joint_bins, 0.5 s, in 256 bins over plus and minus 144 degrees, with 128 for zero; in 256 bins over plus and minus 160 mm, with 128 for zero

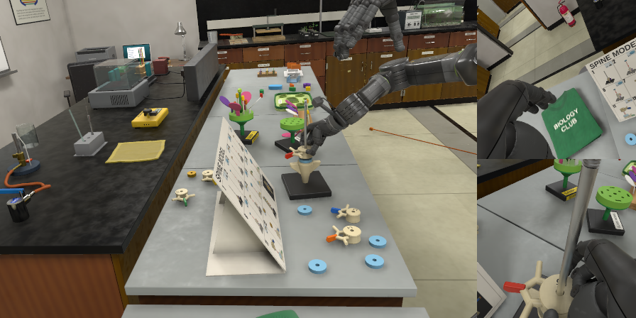R joints 50 69 -65 111 27 -90 143, 473 -447 134, 50 0 -86, 0 -100 0, 27, tips 16 18 107, 16 75 107, 6 45 63, -10 43 56, -22 42 51. L joints 108 6 -58 73 62 -111 57, 500 -5 522, 0 0 -100, -100 0 0, 96, tips 15 12 123, 21 -106 124, 4 -106 125, -13 -107 122, -28 -104 102. Torso joints 386. Base. Camera 857 669 638, -13 -90 -40, -98 18 -7

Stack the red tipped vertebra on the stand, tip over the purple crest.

128 128 128 128 128 128 128 30 128 128 128 128 128 128 128 128 128 128 128 128 128 128 128 128 128 128 128 128 128 128 255 128 128 128 128 128 128 128 128 128 128 128 128 128 128 128 128 128 128 128
